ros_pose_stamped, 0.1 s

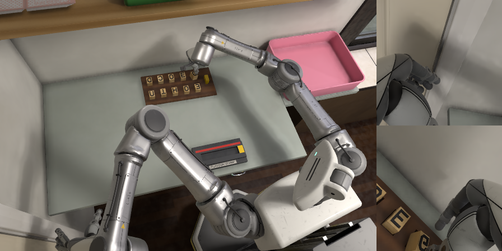R 762 31 74, -8 -17 -98, 99 -10 -7, 14, tips 15 29 135, 16 72 136, 7 47 80, -11 43 71. L 268 654 236, 74 4 -67, 13 -99 8, 104, tips 9 10 133, 25 -112 135, 6 -113 135, -11 -113 131. Base. Camera 69 463 1137, 37 -24 -90, -41 -91 7
right_pose: {position: {x: 0.7618, y: 0.0313, z: 0.0736}, orientation: {x: 0.736, y: 0.670, z: -0.089, w: 0.035}}
right_gripper: {position: 0.0143}
right_thumb: {thumb_x: 0.0150, thumb_y: 0.0292, thumb_z: 0.1347}
right_index: {index_x: 0.0164, index_y: 0.0724, index_z: 0.1357}
right_middle: {middle_x: 0.0070, middle_y: 0.0470, middle_z: 0.0804}
right_ring: {ring_x: -0.0108, ring_y: 0.0434, ring_z: 0.0714}
left_pose: {position: {x: 0.2683, y: 0.6541, z: 0.2363}, orientation: {x: 0.910, y: 0.077, z: 0.407, w: 0.011}}
left_gripper: {position: 0.1037}
left_thumb: {thumb_x: 0.0088, thumb_y: 0.0099, thumb_z: 0.1331}
left_index: {index_x: 0.0249, index_y: -0.1125, index_z: 0.1349}
left_middle: {middle_x: 0.0065, middle_y: -0.1126, middle_z: 0.1353}
left_ring: {ring_x: -0.0114, ring_y: -0.1132, ring_z: 0.1313}
base: {forward: 0.0000, left: 0.0000, turn_left: 0.000}

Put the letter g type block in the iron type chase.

right_pose: {position: {x: 0.7617, y: 0.0308, z: 0.0689}, orientation: {x: 0.708, y: 0.702, z: -0.079, w: -0.009}}
right_gripper: {position: 0.0262}
right_thumb: {thumb_x: 0.0141, thumb_y: 0.0218, thumb_z: 0.1347}
right_index: {index_x: 0.0166, index_y: 0.0797, index_z: 0.1357}
right_middle: {middle_x: 0.0068, middle_y: 0.0471, middle_z: 0.0798}
right_ring: {ring_x: -0.0108, ring_y: 0.0434, ring_z: 0.0715}
left_pose: {position: {x: 0.2683, y: 0.6544, z: 0.2362}, orientation: {x: 0.910, y: 0.077, z: 0.407, w: 0.011}}
